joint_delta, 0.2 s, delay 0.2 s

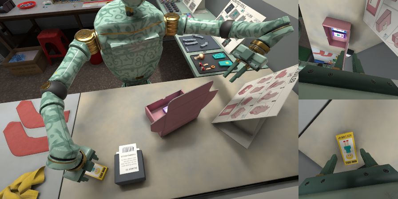R joints 91 39 -74 54 115 -112 -3, 642 -377 55, 0 1 -100, -79 61 1, 72. L joints 100 56 -62 79 155 -113 -16, 569 287 271, 9 -64 -77, 99 13 1, 24. Torso joints 228. Base. Camera 848 -168 681, -58 19 -79, 36 93 -3

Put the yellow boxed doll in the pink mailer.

R456499506499455563472500 B500500500
